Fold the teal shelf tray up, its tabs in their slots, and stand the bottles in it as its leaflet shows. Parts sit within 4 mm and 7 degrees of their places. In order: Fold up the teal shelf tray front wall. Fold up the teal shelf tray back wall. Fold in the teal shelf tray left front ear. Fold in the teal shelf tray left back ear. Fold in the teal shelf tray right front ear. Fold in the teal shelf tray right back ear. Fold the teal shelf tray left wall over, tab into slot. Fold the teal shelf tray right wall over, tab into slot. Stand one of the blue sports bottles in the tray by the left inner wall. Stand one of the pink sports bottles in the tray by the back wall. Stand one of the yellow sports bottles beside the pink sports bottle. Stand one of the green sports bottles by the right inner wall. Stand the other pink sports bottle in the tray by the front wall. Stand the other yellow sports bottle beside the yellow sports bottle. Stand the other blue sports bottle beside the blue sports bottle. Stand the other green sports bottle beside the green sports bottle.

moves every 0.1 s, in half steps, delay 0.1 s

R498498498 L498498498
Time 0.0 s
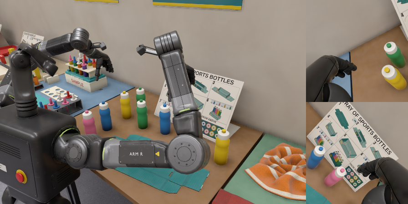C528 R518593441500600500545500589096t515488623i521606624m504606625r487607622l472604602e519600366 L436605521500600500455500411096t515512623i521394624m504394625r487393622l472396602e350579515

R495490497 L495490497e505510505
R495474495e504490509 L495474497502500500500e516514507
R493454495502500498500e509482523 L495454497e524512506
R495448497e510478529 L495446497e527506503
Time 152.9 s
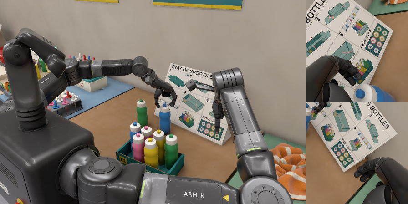C528 R552614420500600500531500595073t515503625i524591626m506591625r490540566l479539560e549602328 L509636492500600500402500482045t515484625i524422626m506425626r490460566l478461560e407588486

L496510501t500502500i500503500m500501500
R498494500502502500500 L498504500t501487497i499507498m500507497r500500498l500500499
R498498500 Lt503471491i498515496m500514494r500500497l501500497
R498498498500500500500 Lt504463487i498518495m499518493r500500497
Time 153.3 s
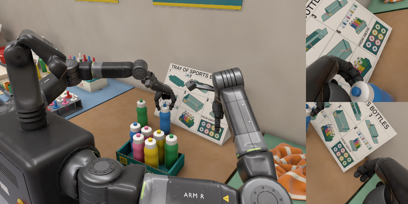C528 R552613420500600500531500595073t515503625i524591626m506591625r490540566l479539560e549603328 L509638492500600500402500482037t515481625i524429626m506430625r490460566l478461559e406588486

Lm499517494r500500497l501499497
Li497519495m500518494r500500497
R496498501 Lt503467489i497518495m500517494r500500497l500500498
L498494498t502472492i498516496m500515495r500500497l500500498
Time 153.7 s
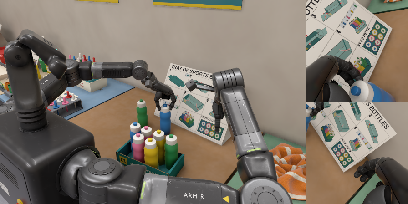C528 R552614420500600500531500595073t515503625i524591626m506591625r490540566l479539560e549603328 L509638492500600500402500482034t515479624i524429625m506430625r490460562l479460556e406588486

L495462495t502475493i498514496m500513495l500500498
L490424490t502478494i498513497m500512496r500499497l500499498
L480400480t501481495i498511497m500511496l500499498
L467398468t501482496i498511498m500510497e479446496
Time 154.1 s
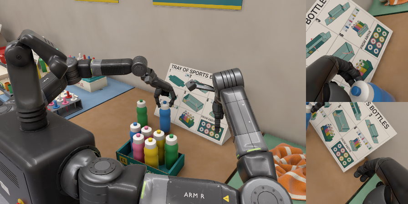C528 R552614421500600500531500595073t515503625i524591626m506591625r490540566l479539560e549603328 L509632491500600500402500482034t515479624i524429625m506430625r490459558l479459553e406585486

L461400459t501481496r499499499l500499499e474442493
L459406457498498500500t502477494i498512497m500511496e472450493
L456412454t502476494r500499499e470452492
L452414450m500511496r500499499
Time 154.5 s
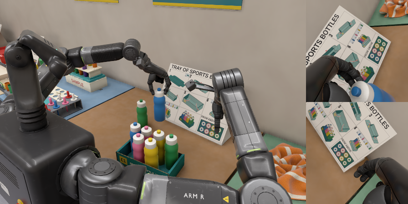C528 R551614420500600500531500595073t515503625i524591626m506591625r490540566l479539560e549603328 L503614484500600500402500482035t515480624i524430626m506431625r490458557l478458551e400574485

L441428446t502474493i498513497m500512496
L430438444t502473493
L419458442500498500500
L413474440e434478497
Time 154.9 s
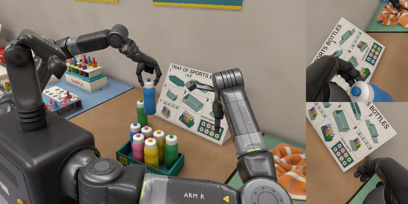C528 R552614420500600500531500595073t515503625i524591626m506591625r490540566l479539560e549603328 L490596472501600500402500481035t515480624i524430626m506431625r490457556l478458551e391566483

L408488439e432482495
L408494439t502475494
L410502438
L415510439t502476494i498512497m499511496
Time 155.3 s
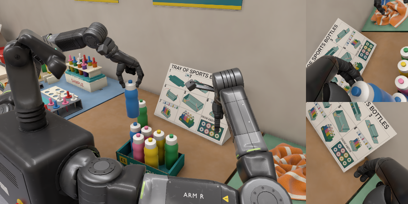C528 R551614420500600500531500595073t515503625i524591626m506591625r490540566l479539560e549603328 L475593461501600500402501480035t515480624i524430626m506431625r490457556l478458551e376563483

L435536441
L464564444498498502500t502478494e488504500
L499586455e521504504
L524592467
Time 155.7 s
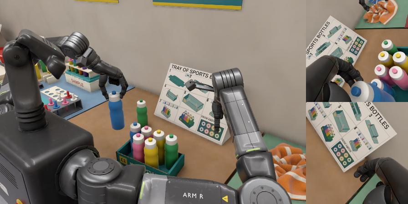C528 R551614420500600500531500595073t515503625i524591626m506591625r490540566l479539560e549603328 L460600447501600500402501479035t515480624i524430626m505431625r490457556l478458551e368564482

L532586475500500500500t502475494
L527570480
L514538489
hold
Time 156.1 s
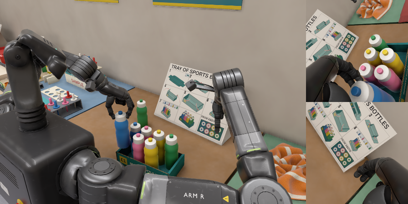C528 R552614420500600500531500595073t515503625i524591626m506591625r490540566l479539560e549603328 L465616442500600500402500479035t515480624i524430626m505431625r490457556l478458551e378566484

L496498499
hold
hold
L498498500
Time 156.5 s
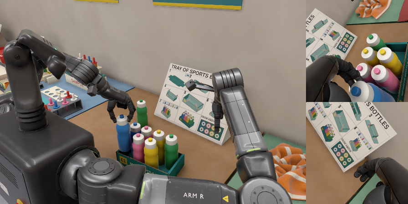C528 R551614420500600500531500595073t515503625i524591626m506591625r490540566l479539560e549603328 L466620441500600500402500479035t515480624i524430626m505431625r490457556l478458551e379567485

L504502501
L513508504t502477494
L515518503
L506532501
